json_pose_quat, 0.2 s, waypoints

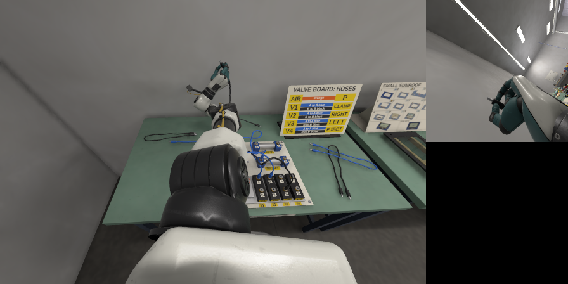R 13 -849 390, -22 -83 52, -68 51 52, 2, tips 19 34 106, 18 56 109, 7 45 62, -10 43 56, -22 42 50. Base. Head -85 49. Camera -4 -86 680, 6 -65 -76, -100 -9 0
{"arm": {"position": [0.013, -0.849, 0.390], "rotation": [0.825, 0.409, -0.273, 0.278], "gripper": 0.002, "thumb": [0.019, 0.034, 0.106], "index": [0.018, 0.056, 0.109], "middle": [0.007, 0.045, 0.062], "ring": [-0.010, 0.043, 0.056], "little": [-0.022, 0.042, 0.050]}, "base": [0.000, 0.000, 0.000], "head": [-1.482, 0.853]}

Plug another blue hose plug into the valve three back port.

{"arm": {"gripper": 0.000, "thumb": [0.019, 0.043, 0.102], "index": [0.020, 0.046, 0.103], "ring": [-0.010, 0.043, 0.057], "little": [-0.022, 0.042, 0.051]}}
